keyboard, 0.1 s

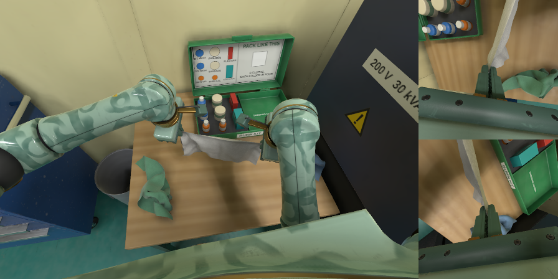R 158 462 291, 3 92 38, 17 -38 91, 2. L -91 465 340, 9 95 30, -16 31 -94, 2. Base. Head -11 56. Camera 660, 0 83 56, 100 0 0

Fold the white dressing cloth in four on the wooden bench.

R> z2 L> x2
